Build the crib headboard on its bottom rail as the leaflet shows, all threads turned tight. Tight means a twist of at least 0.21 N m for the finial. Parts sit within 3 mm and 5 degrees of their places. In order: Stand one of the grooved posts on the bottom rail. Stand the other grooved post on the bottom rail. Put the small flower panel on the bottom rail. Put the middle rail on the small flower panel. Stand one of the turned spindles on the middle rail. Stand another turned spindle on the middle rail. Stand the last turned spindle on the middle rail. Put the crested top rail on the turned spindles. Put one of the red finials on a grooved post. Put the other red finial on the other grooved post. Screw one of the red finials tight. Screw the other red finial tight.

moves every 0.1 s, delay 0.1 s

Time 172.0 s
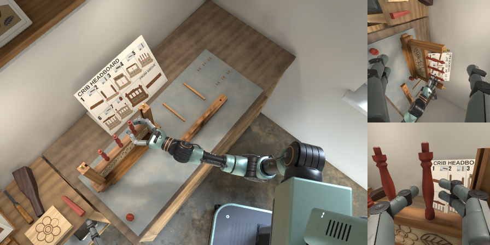C568 R453786357410500544544501590032t500474646i512524646m488524647e582800316 L440748252455557568468418548126t500575645i512426647m488426647e518774201

R515500493500500499500
R523502489499500498500
R527507488498499495500
R522514489497496490500
R514520492497493486500
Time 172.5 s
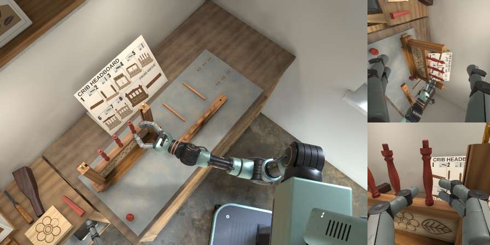C568 R462788353410506543543500590032t500474646i512524646m488524647e592802314 L440748251455557568468418548126t500575645i512426647m488426647e518774201

R506522492497489483500
R502521490498485483500
R501520487500481483500
R502520485501479484500
R504520484501477485500
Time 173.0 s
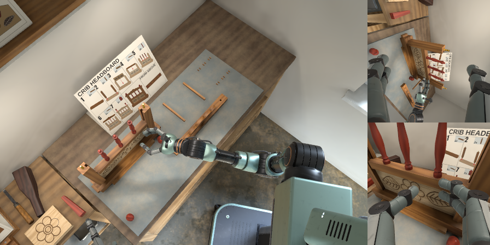C568 R464800347408534520519493598033t500474646i512524646m488524647e594800325 L439748252455557568468418548126t500575645i512426647m488426647e518774201

R506520485500476486500
R508521486500475487500
R510521487500475488500
R512518489499476490500
R514514491498476492500
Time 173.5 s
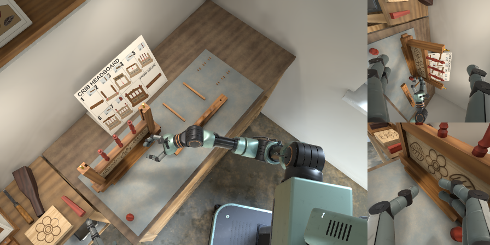C568 R468812339418554483475492596033t500474646i512524646m488524647e593796339 L440748252455557568468418548126t500575645i512426647m488426647e518774201

R514509493497479495500
R513504495496482497500
R510501497497487498500
R507500498498491499500
hold
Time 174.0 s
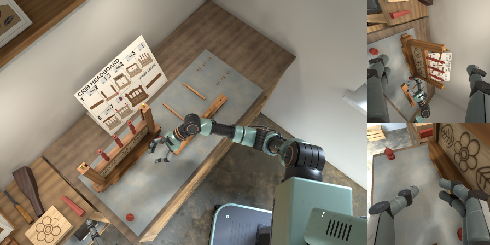C568 R474816336431558456446499584033t500474646i512524646m488524647e592792346 L440748252455557568468418548126t500575645i512426647m488426647e518774201

R502499499
hold
hold
R501497499 L501497499
R501491499e498492499 L501491499e500491500
R501482499e498483499 L501483499e500483500
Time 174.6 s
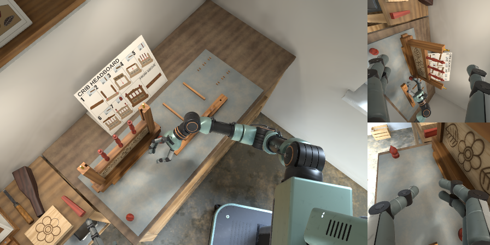C568 R474816335432558455444500583033t500474646i512524646m488524647e592791347 L440748252455557568468418548126t500575645i512426647m488426647e517773201

R501475499e498477500 L502475499e499476500
R501471499e498476501 L502471499e497474501
R501472500e498477501 L502472499e497474501
R501475500e498478500 L501476499e499477500
R501479499e498479499 L501480499e500479500
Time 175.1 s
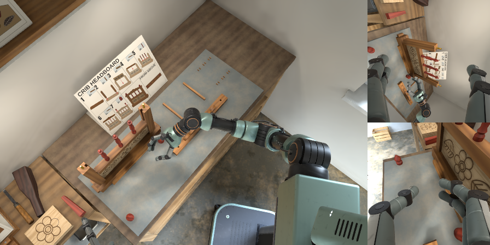C568 R474803336432558455444499583033t500474646i512524646m488524647e592779347 L440735252455557568468418548126t500575645i512426647m488426647e517761201

R501478499e498478499 L501478499e500478500
R501482499e498479498 L501481499e501480500
R501488499e498485497 L501488499e502486500
hold
hold
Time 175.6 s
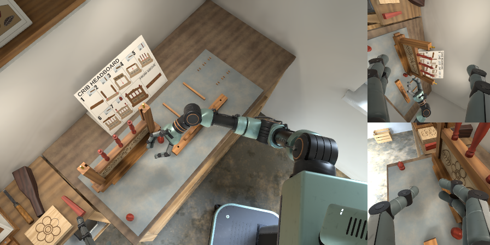C568 R474795335432558455444500583033t500474646i512524646m488524647e592770347 L440727252455558568468418548126t500575645i512426647m488426647e518753201

hold
hold
R502499500m500501500
R506502504500499500500
R511506510500497499500
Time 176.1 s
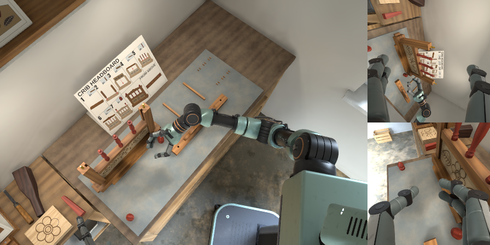C568 R475795336433558455444500583033t500474646i512524646m488525647e592770347 L439727252455557568468418548126t500575645i512426647m488426647e518753201

R518510518501496499500
R524514524502495498500
R532517532502493498500
R537518537502493497500
R541519541502493497500
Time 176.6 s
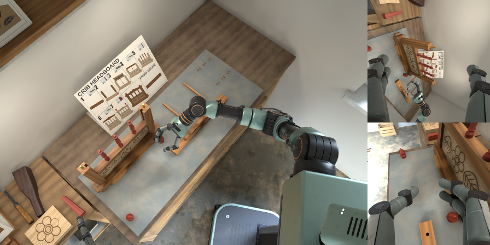C568 R486803348439561450436500577033t500474646i512524646m488525647e601763359 L440727252455557568468418548126t500575645i512426647m488426647e518753201

R542519542503494497500
R543518540503495496500
R544517539504495496500
R546516539504495496500
R546514539505496495500
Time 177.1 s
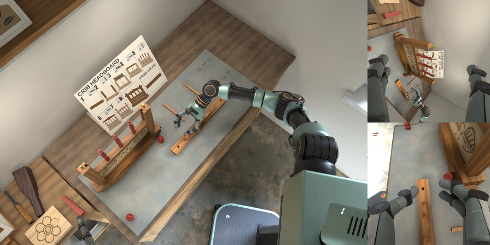C568 R508813370448568448429500570033t500474646i512524646m488525647e610752369 L440727252455557568468418548126t500575645i512426647m488426647e518753201

R545512539506497494500
R541510537506497495500
R535510531505497496500
R528510524505497496500
R517511513
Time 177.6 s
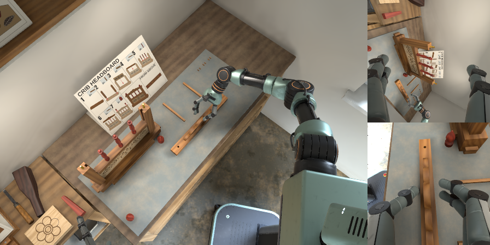C568 R529820389457576451425500566033t500474646i512524646m488525647e614744374 L440727252455557568468418548126t500575645i512426647m488426647e518753201

R507510503502499498500
R502506498
R501501498501500499500
R501499499
hold
